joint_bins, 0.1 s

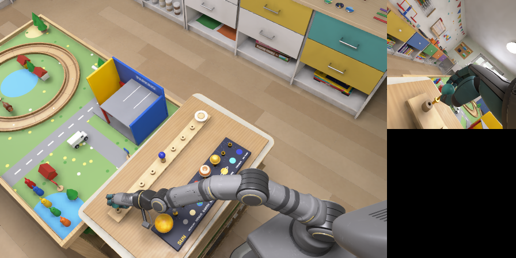R joints -40 56 14 70 25 -15 -34, 515 526 856, 36 37 -86, 60 61 51, 24, tips 13 19 105, 18 56 105, 3 56 105. Torso joints 474. Base. Camera 17 453 1970, 47 -25 -85, -53 -85 -4

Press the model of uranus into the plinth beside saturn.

138 113 134 148 121 123 132 29 128 128 128 128 128 128 128 128 128 128 128 128 128
